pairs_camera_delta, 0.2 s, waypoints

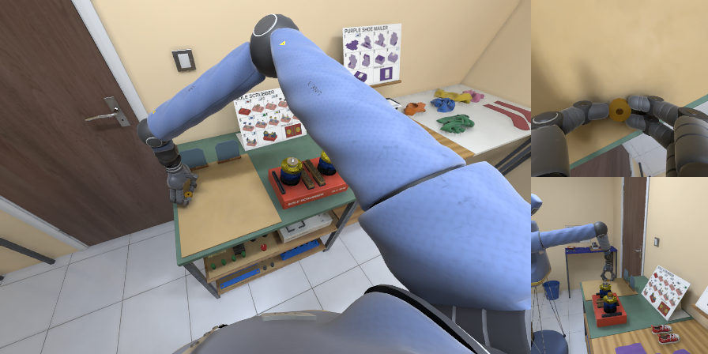R -352 87 844, 0 68 74, -24 71 -66, 25, tips 0 -26 158, 15 22 160, -15 20 160. Head -12 47. Camera 1453, 0 -68 -73

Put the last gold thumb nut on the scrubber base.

position x=+0 y=-3 z=-3 grip=-16 thumb thumb_x=+0 thumb_y=+6 thumb_z=-2 index index_x=+0 index_y=-5 index_z=-2 middle middle_x=+0 middle_y=-5 middle_z=-2
